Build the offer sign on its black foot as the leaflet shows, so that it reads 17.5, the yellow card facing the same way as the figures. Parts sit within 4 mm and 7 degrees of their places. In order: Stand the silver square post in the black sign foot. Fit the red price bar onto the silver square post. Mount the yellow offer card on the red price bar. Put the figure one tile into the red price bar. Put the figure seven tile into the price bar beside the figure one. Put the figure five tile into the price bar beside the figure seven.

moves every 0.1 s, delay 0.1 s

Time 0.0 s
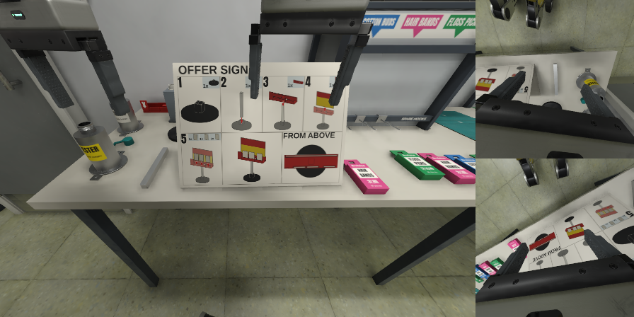C538 R523526318500600500404500526110e572484267 L442530319500600500404500527110e393491268 E515538

hold
R500498500 L500498500
R500492500e500492500 L500492500e500492500
R500484500e500483500 L500484500e500484500
R500478500e500479500 L500478500e500478500
R500474500e499478500 L500474500e502477499
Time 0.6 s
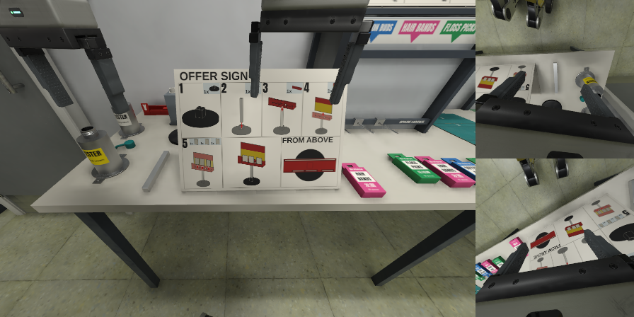C538 R523525318500600500404500526110e572485267 L442530319500600500404500527110e394492268 E515538

R500476500e499479500 L500476500e501478500
R500478500e499479500 L500478500e500479500
R500481500e500479500 L500481500e500480500
R500481500e500480500 L500480500e500480500
R500481500e500480500 L500481500e500480500
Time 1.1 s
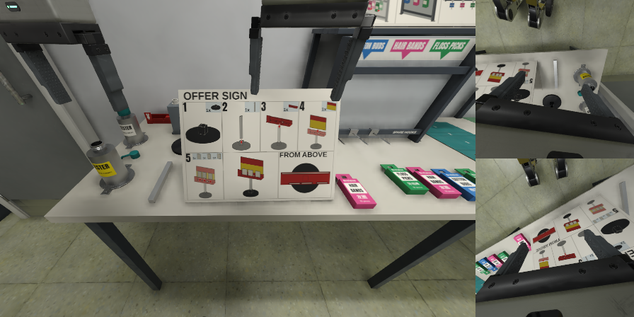C538 R523524318500600500404500526110e571484267 L442529319500600500404500527110e394492267 E515538

R500480500e500480500 L500480500e500480500
R500481500e501480500 L500482500e499481500
R500486500e502481501 L500486500e498482501
R500494500 L500494500
hold
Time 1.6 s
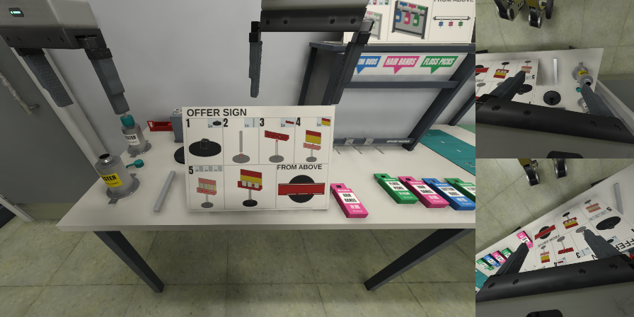C538 R523526318500600500404500526110e572484267 L442530319500600500404500527110e394492268 E515538

hold
hold
hold
hold
B502500506
B507500517
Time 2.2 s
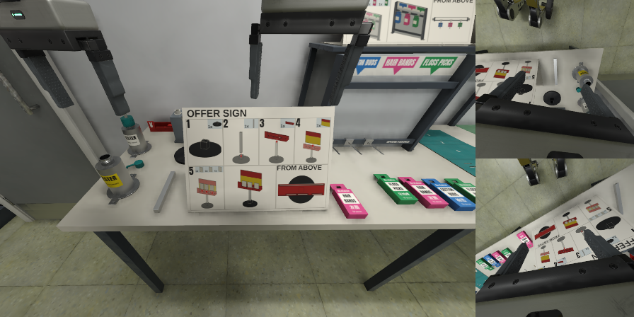C538 R523526318500600500404500526110e572484267 L442530319500600500404500527110e393491268 E515538

B512500531
R499500501 L499500501 B517501543
L499500500 B522501553
B525501562
R499501501 B527502569
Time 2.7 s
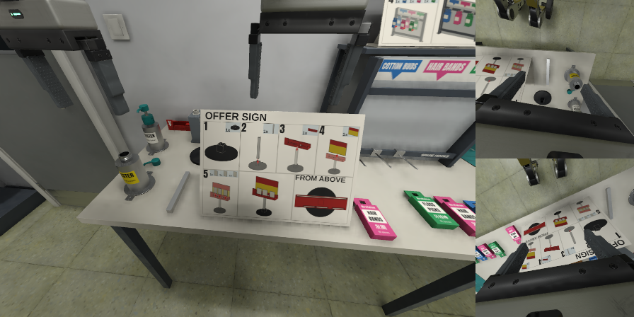C538 R523526318500600500404500526110e572484267 L441530319500600500404500527110e393491268 E515538

L499500500 B529502573
B530502575
L500500500 B529502574
B528502571
B526502565
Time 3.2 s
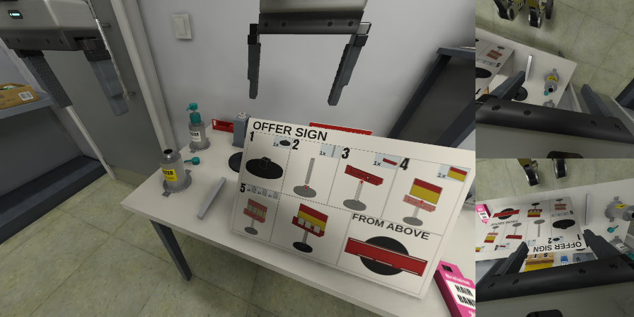C538 R523526318500600500404500526110e572484267 L441530319500600500404500527110e393491267 E515538

B523501557
B519501548
R501499499 B514501537
B509500524
L501500500 B504500511
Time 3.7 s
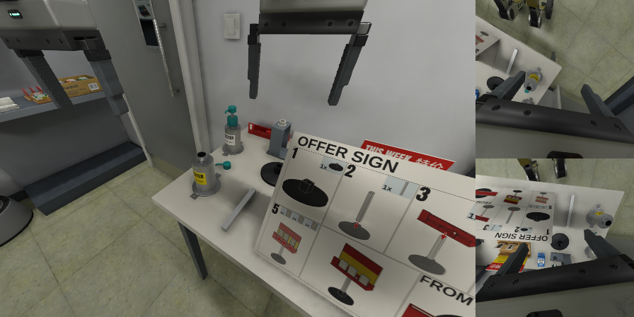C538 R523526318500600500404500526110e572484268 L441530318500600500404500527110e393491267 E515538

L502499500
R501500500 B500500501
L500500500 B501500503
B502500505
R500500500 B503500506
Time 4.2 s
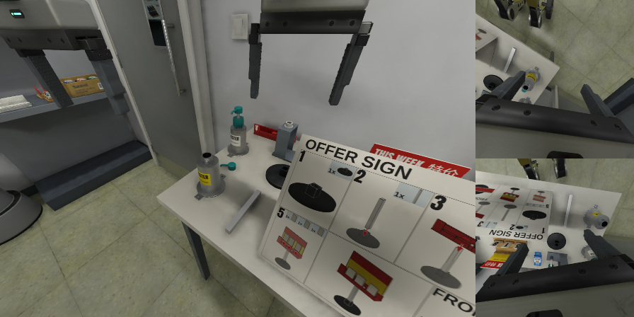C538 R523526318500600500404500526110e572484267 L442530319500600500404500527110e393491268 E515538

B504500508
B504500509
B504500511
B505500512
B505500513
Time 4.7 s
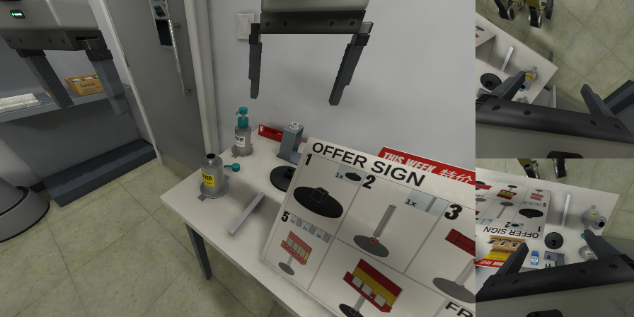C538 R523526318500600500404500526110e572484267 L442530319500600500404500527110e393491268 E515538

B505500514
B506500514
B506500515
B507500516
B507500517
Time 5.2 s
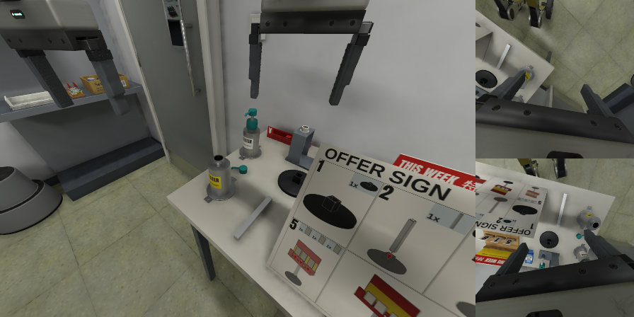C538 R523526318500600500404500526110e572484268 L442530319500600500404500527110e393491267 E515538

B507500517
B507500517
B507500518
B507500518
B507500517
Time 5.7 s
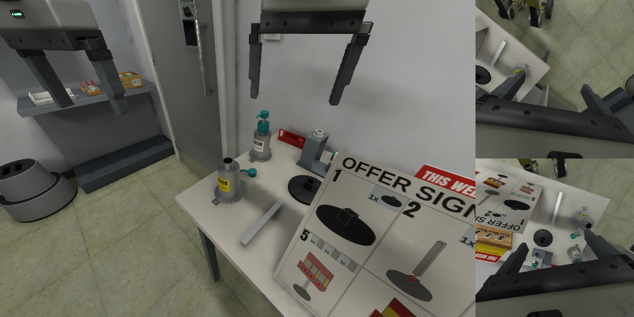C538 R523526318500600500404500526110e572484267 L442530319500600500404500527110e393491268 E515538

B506500517
B506500517
B506500516
B507501516
B506501515
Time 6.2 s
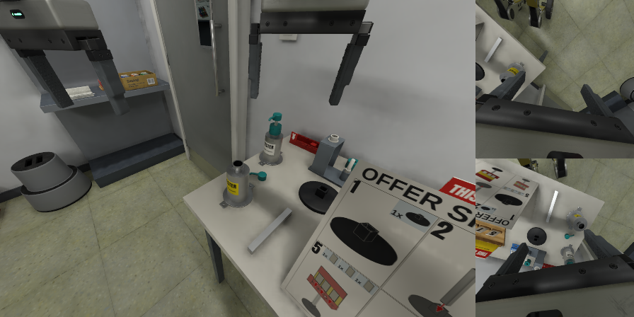C538 R523526318500600500404500526110e572484267 L442530319500600500404500527110e393491268 E515538

B506500514
B505500513
B505500512
B504500510
B503500509
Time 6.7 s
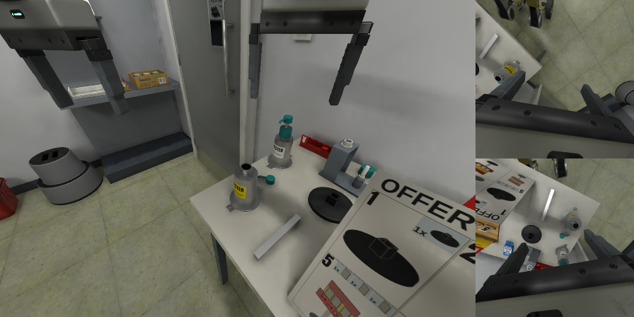C538 R523526318500600500404500526110e572484267 L442530319500600500404500527110e393491267 E515538

B503500508
B503500507
B502500505
B501500504
hold
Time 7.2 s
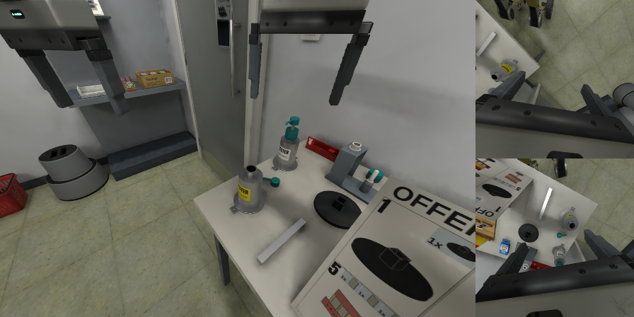C538 R523526318500600500404500526110e572484267 L442530319500600500404500527110e393491267 E515538

hold
hold
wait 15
E496500
E477500
E446501
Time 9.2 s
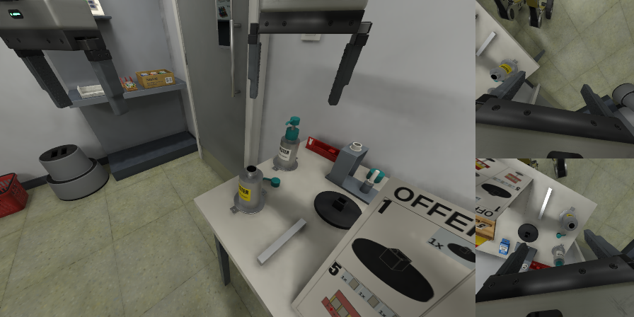C538 R521526319500600500403500524110e571484269 L439530317500600500403500524110e393491265 E514538

E413501
E391501
E388501
E404501
E437500
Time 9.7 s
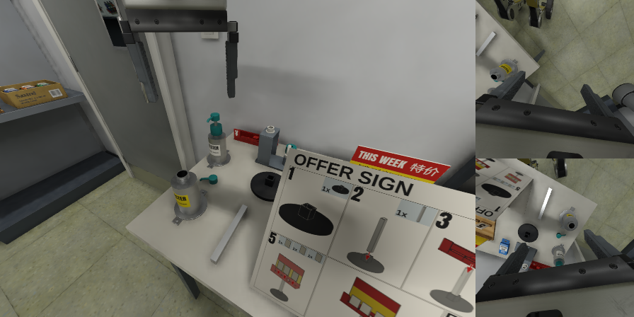C538 R479526318500600500403500478110e546484296 L407530280500600500402500478110e389491212 E487538

hold
hold
hold
hold
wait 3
B500500497
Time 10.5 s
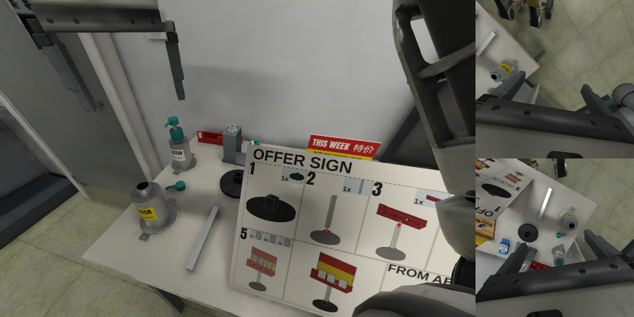C538 R465526313500600500407500462110e535484302 L400530264500600500407500462110e393491194 E478538

B500500492
B500500485
B499500478
B499500470
R501500500 B499500464
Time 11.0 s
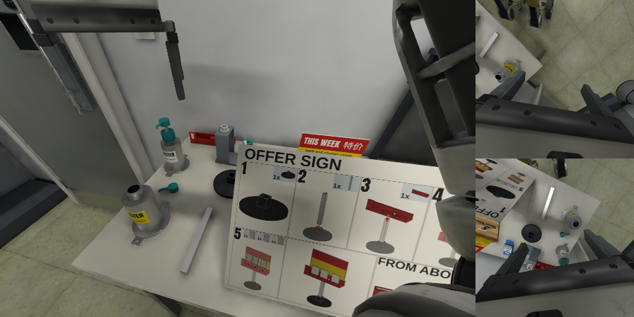C538 R465526313500600500407500462110e534484303 L400530264500600500407500462110e393491193 E478538

L500500501 B499500458
B499500452
B498500446
L501500501 B498500441
B498500436
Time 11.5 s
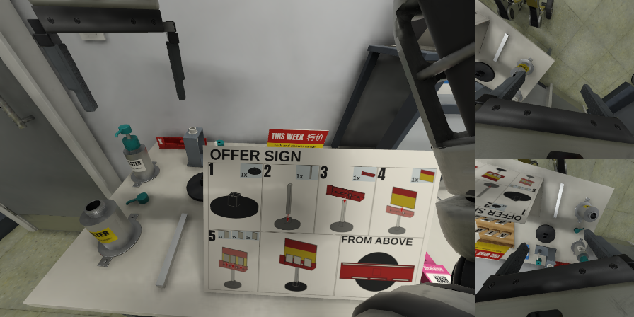C538 R465526313500600500407500462110e533484303 L400530264500600500407500462110e394491192 E478538

B498500432
B498500428
R501500500 B498500425
B498501422
B498501419
